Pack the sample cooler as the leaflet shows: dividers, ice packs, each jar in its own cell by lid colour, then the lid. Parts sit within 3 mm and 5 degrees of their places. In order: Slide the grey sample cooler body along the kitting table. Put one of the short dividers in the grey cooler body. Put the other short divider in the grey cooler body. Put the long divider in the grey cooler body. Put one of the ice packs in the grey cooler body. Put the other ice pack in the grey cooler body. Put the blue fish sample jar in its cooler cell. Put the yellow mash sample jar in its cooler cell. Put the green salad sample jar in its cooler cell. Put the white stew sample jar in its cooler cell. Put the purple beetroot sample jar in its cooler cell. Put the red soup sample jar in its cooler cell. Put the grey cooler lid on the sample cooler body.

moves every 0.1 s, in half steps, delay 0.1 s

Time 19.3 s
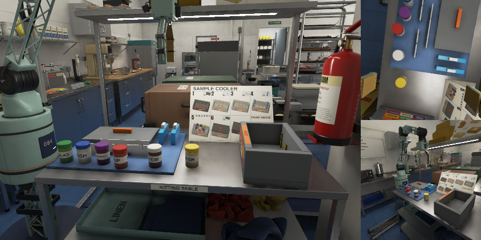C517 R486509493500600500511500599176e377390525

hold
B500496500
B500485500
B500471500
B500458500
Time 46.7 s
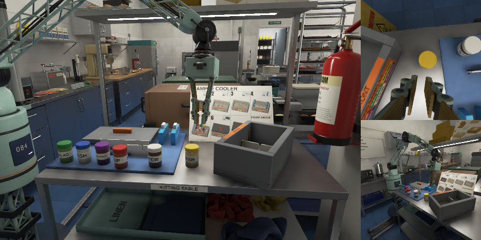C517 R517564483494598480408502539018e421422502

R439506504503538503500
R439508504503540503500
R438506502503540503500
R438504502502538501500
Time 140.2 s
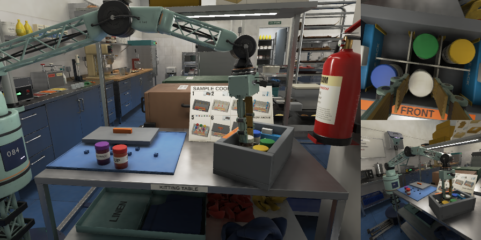C517 R565579477509599494442501418053e443468487

R500500500
R500502500
hold
hold
R501498498
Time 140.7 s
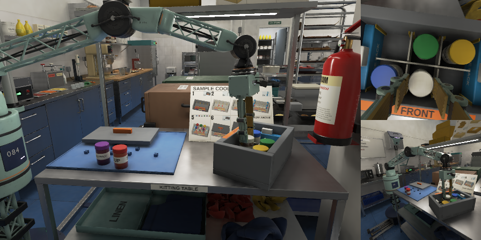C517 R565579477509599494442501418053e443469487

R501496498
R501498498
R500500500
R500502500
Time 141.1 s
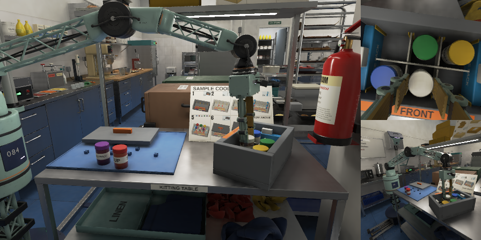C517 R566579476509599494442501418053e443469486

hold
hold
R500500500500500500510
R500500500500500500507
hold
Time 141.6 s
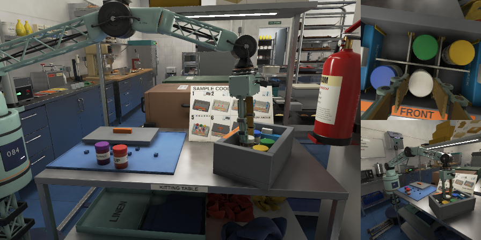C517 R566579476509599494442501418054e443469486

hold
hold
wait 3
R494472500
R485442500
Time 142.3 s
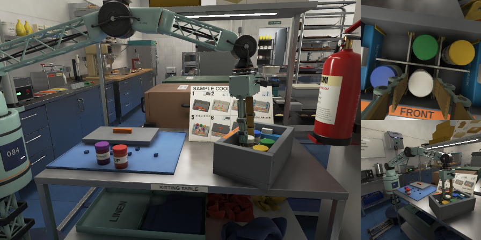C517 R566579476509599494442501418061e443469486

R465422499
R444432498503500503500
R421448498
R408460495502500506509
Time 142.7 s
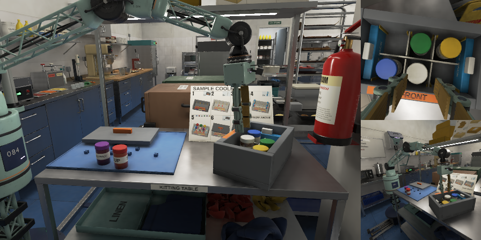C517 R559566476509599495442501418061e437452486

R398476498502500508500
R398488496
R393498495504500509500
R391500495
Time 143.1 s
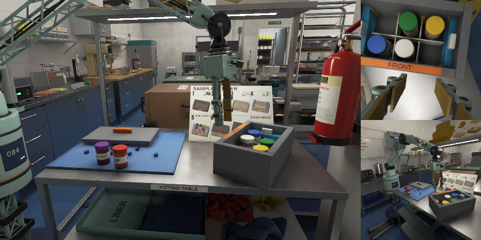C517 R538561475508600496442501418070e424428485

R391506495504502509500
R392508497503502510500
R391508495503500510500
R391508495503500510500
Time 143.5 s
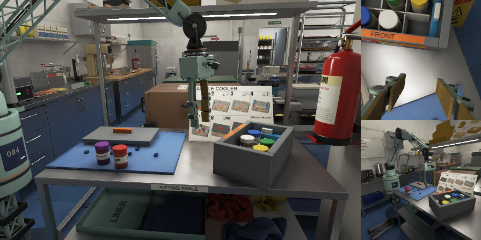C517 R515562475506600498442502419070e412412484

R391508495503500510500
R391510495503500512500
R393510495505500511500
R393508495504502509500
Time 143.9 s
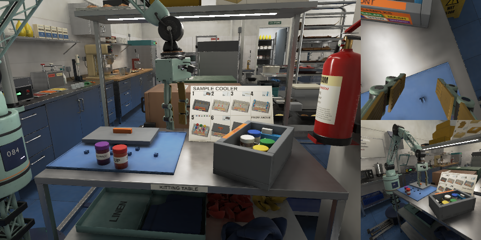C517 R492564474503600500442501419070e402401483

R391508495503502510500
R392508497503500510500
R394510497503500510500
R393508495504500509500
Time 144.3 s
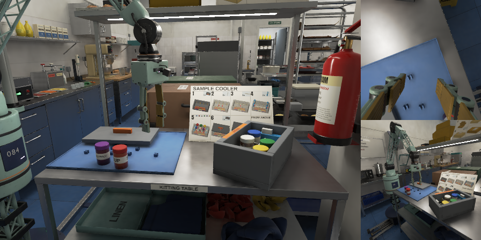C517 R469565473500600502441501419070e392392481

R393508495
R395510494502500508500
R398514498503500510500
R402516497503500510500
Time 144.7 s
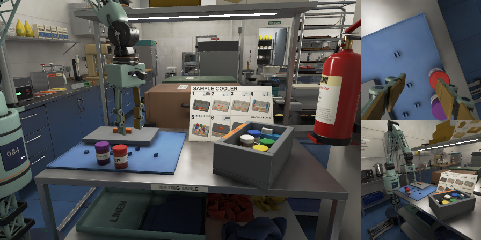C517 R446567472497600504441501419070e383385479

R403520494
R410524497502500508500
R434528499
R458530499502500506500
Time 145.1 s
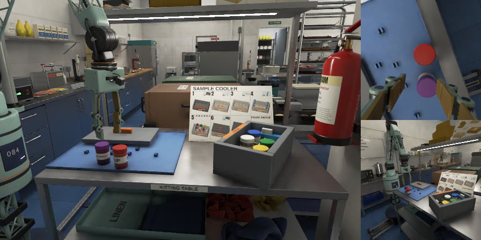C517 R425571471494600505441501419070e378382477

R481520499
hold
R500500500
hold
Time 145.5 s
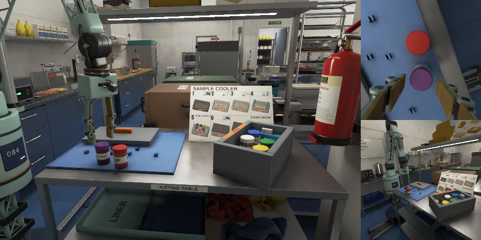C517 R420576471492600506441500419070e379383475

hold
hold
R500516500
R500532500
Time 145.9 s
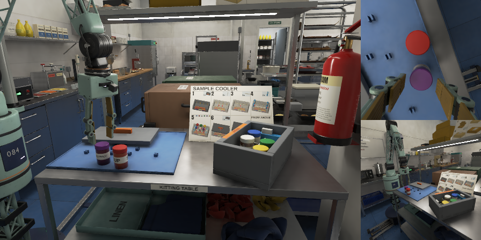C517 R420575471492599506441500419070e379384475

R500536500
R499526498
R499514498
R500506500
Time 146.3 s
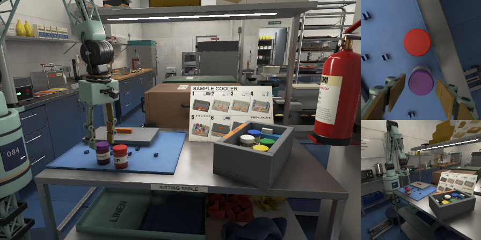C517 R420582471491599506441500419070e385388474

hold
R500498500500502500474
hold
R500500500500500500500
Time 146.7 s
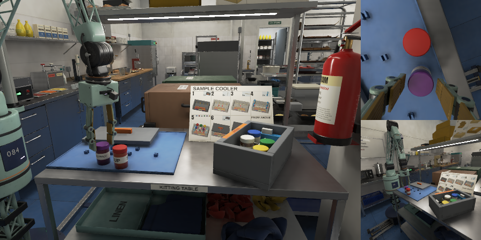C517 R420583471492599506441500420069e385388474

hold
hold
hold
hold
hold
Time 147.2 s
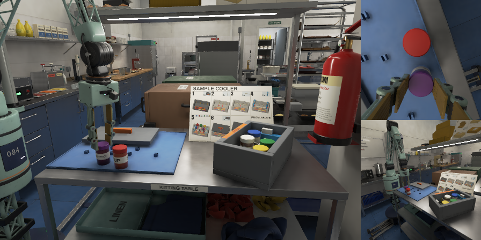C517 R420582471492599506441500420053e385388474

R502472499
R504440501
R508418500500502500500
R518418497
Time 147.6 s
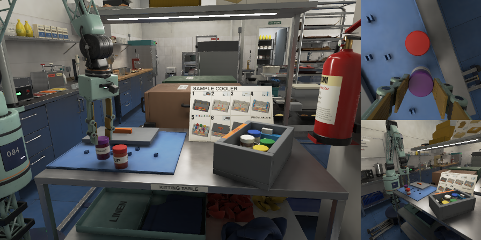C517 R420574471492600506440500420053e381384475

R530420496501502502500
R543420497501504502500
R557430496500506500500
R571436494500508500500
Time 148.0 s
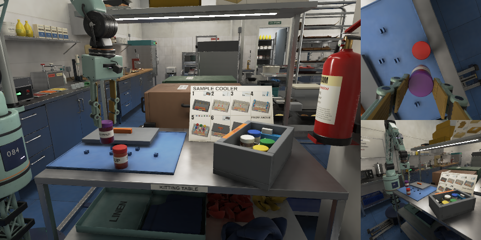C517 R427557470492599506438500421053e369376478

R585450492502508499500
R597462491502510499500
R605476491499512498500
R610484492499512496500
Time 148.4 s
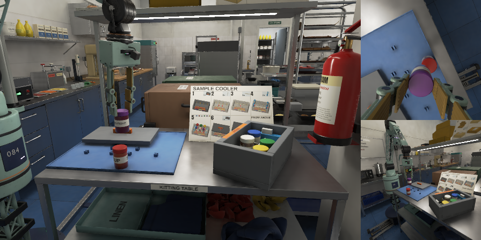C517 R445547469491599507433499426053e371378478

R613494491499512496500
R615500491499512496500
R617502490501512496500
R615500491500512494500
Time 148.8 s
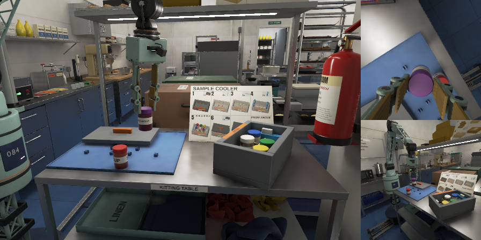C517 R469545467491599508427498432053e384386477

R615500489500512494500
R615502491498512494500
R617502490498512494500
R615502491499512496500
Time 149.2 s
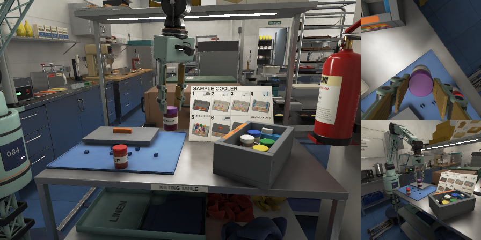C517 R493545464491599508421498439053e398399475

R615500491500512494500
R615502491500512494500
R613502489498512494500
R615504489498514494500
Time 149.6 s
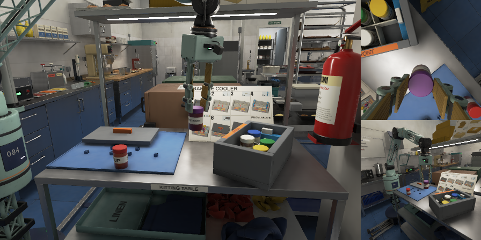C517 R517544462492599509416498446053e413415473

R609508490501512496500
R601508492501510496500
R589512493500510494500
R577514494498508494500
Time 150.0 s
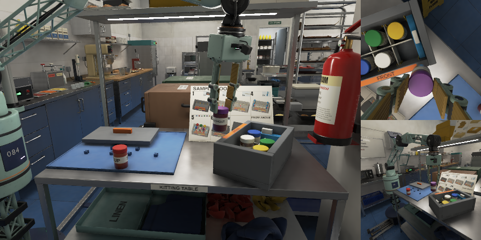C517 R539545460493599510412498453053e428438471

R568514492499508496500
R561520494
R548530496501504498500
R531528498501504498500
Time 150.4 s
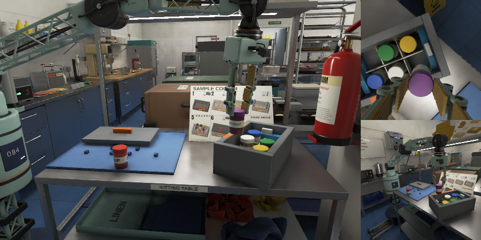C517 R552548459494599509410499457053e439462470

hold
hold
hold
R502524499
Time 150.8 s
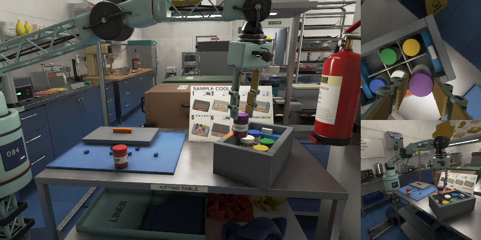C517 R555551459496599510409500458053e442473469

R501548502
R502568501500498500500
R502568499
R502570499499500498500
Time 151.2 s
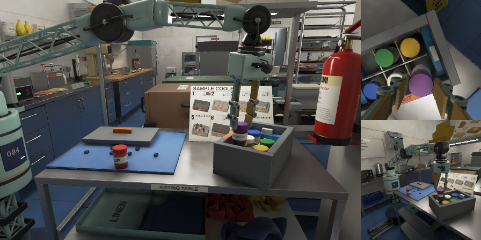C517 R555561459495599510409500458053e443474469

R500566500
R500554500
R500540500
R500530500
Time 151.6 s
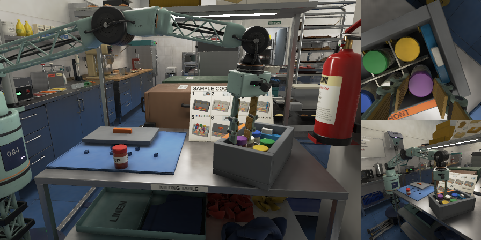C517 R555575459495599510409500458053e443476469

R500524500
R502514499
hold
hold
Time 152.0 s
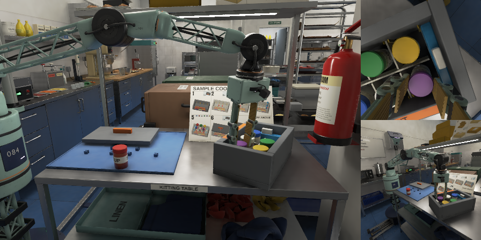C517 R555579459495599510409500458053e443477469

hold
R500502500500500500510
R500502500500500500507
hold
hold
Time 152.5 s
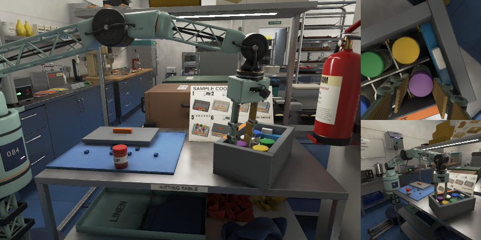C517 R555579459495599509409500458054e444478469

hold
hold
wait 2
R500468500
R496438501
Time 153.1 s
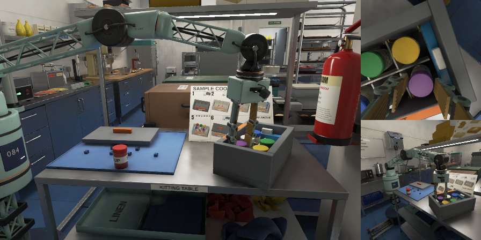C517 R555579459495599510409500458060e444478469

R475428500502502499500
R452448500504504501500
R432470499505504503500
R419486500505506505509
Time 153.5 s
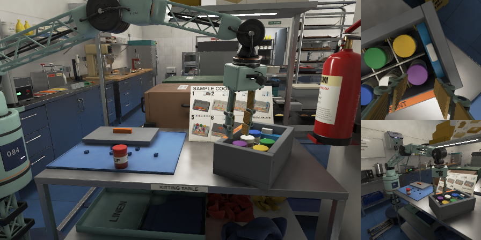C517 R550567459496599511409501459060e439463469

R407498500507506504500
R397498500508506506500
R388496500510508506500
R388500500510508506500
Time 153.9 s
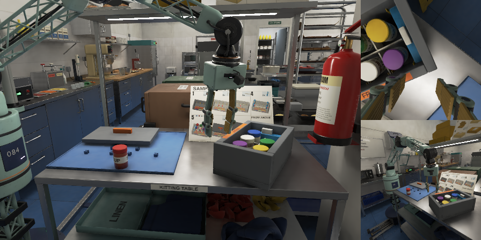C517 R531566459495599515407501463069e428438467

R386502499508508508500
R386500501508506508500
R388502500510506508500
R388502498510506508500
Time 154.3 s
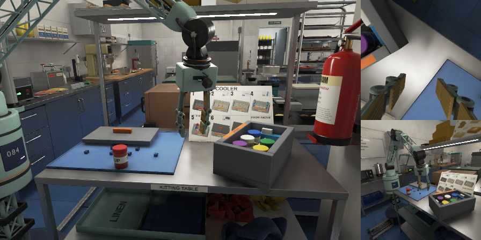C517 R507567460495597522405502469069e415420464

R388502500510508508500
R386502501510508508500
R386502501510506508500
R388504500510506508500
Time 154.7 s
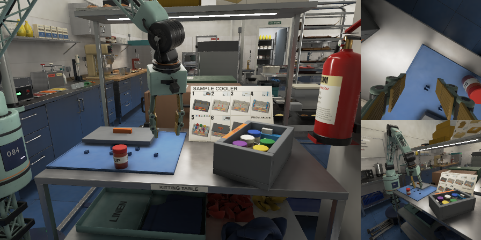C517 R483567460495596529403502476069e403407460

R390506500508506508500
R392508499508506506500
R397512500510506506500
R401516501510506506500
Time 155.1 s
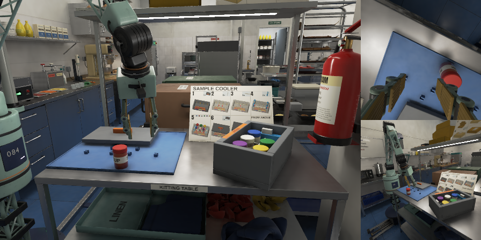C517 R462568460495594534402502480069e392398456

R419524500508504506500
R442530501506502507500
R468524498
R489512499
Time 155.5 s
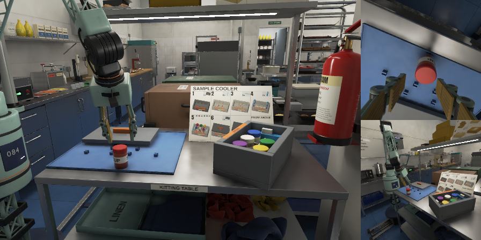C517 R441573460496592540401502486069e387395451

hold
hold
hold
hold
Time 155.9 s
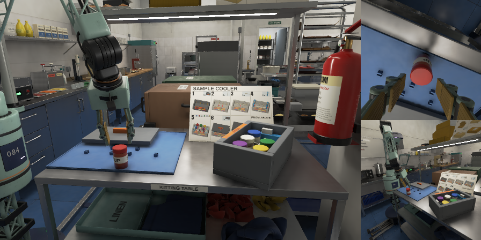C517 R440575460494591540401500485069e388396450

R501520502
R501538502
R501544502499500498500
R500532500499500498500
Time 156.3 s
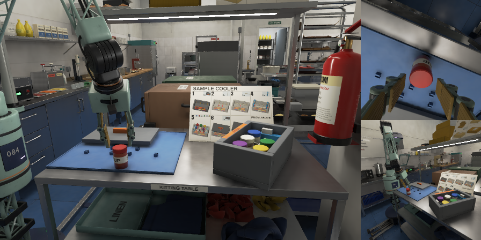C517 R440579460493591540401500485069e391399449

R498516499
R502506499
hold
R500500500500500500475
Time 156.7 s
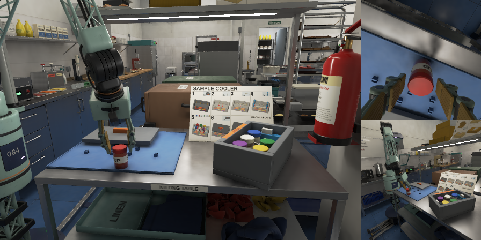C517 R440583460494591540401500485069e394402448

R500500500500500500500
hold
R500500500
hold
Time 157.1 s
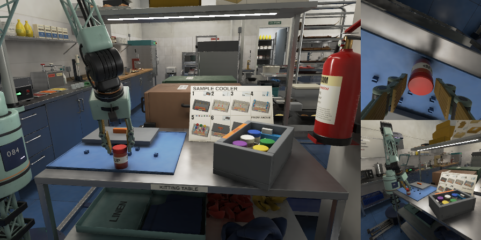C517 R440583460494591540401500485056e393402448

hold
hold
hold
R504472501500502500500
R511444501500504500500
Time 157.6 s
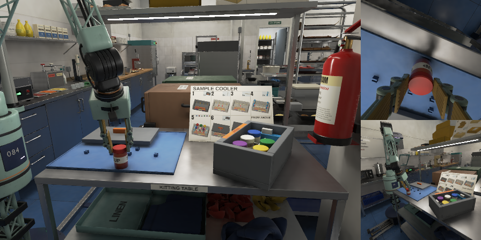C517 R440583460494591540401500485053e393402448

R524424504498508501500
R539428506500512500500
R556434508502518501500
R572442508502524499500
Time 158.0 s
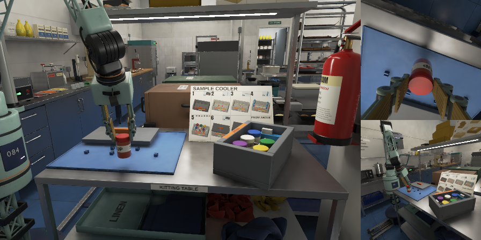C517 R445570461496592539400500491053e387394453

R584456511502528499500
R590464514501532498500
R599472515501534496500
R603478514501536496500
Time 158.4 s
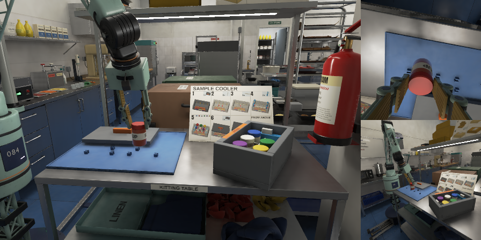C517 R461559463503592539401499510053e386393457

R607486513501538496500
R607490515501538496500
R608488517501538496500
R609488515500538494500
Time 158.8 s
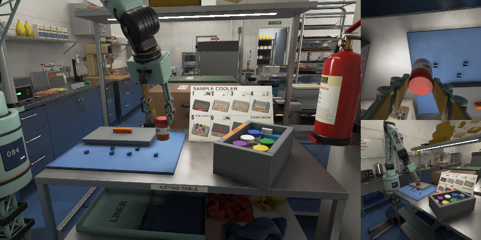C517 R484556466512592537407498536053e392396461

R609490515500538494500
R609490515500540494500
R609490515501540496500
R609488515498538494500
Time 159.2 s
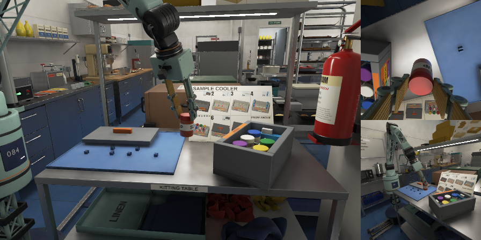C517 R507553469522592532420498560053e399401465

R609488515498538494500
R608490517498538494500
R610490517500538494500
R609490515498538494500
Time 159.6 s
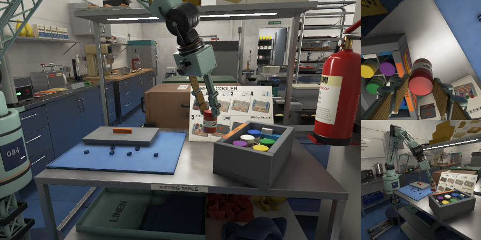C517 R529551473530592525439498579053e407409471

R611490514498538494500
R612488516498538492500
R610490517498538492500
R607492515498538492500
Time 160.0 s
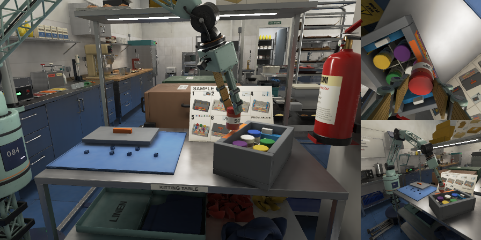C517 R552549476535593515463499593053e417420477

R609494515498538492500
R607498515498536492500
R597504514500532492500
R590508512498530492500
